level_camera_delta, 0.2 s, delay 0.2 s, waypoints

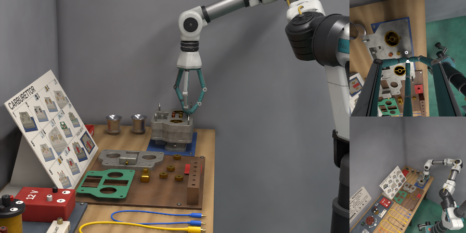R 56 528 1875, 1 100 -1, 73 -1 -69, 6, tips 0 -9 199, 9 5 199, -8 5 199. Base. Camera 644, 1 28 96, 100 -2 0

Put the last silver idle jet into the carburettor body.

R500513499500500500494t500501500i499499499m502499499 B500500500
